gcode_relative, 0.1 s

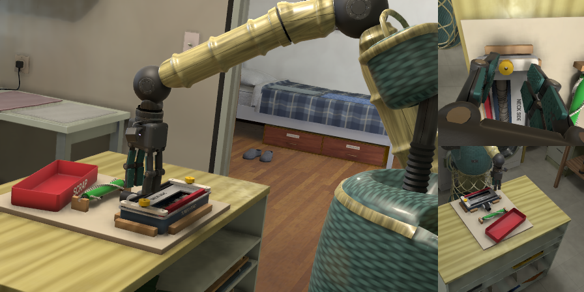R 666 127 129, 0 0 -100, 99 13 0, 46. Camera -547 1063 575, 70 -68 -22, -67 -73 11

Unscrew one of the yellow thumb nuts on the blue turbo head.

G91 G1 X-0.4 Y-0.6 Z-2.0
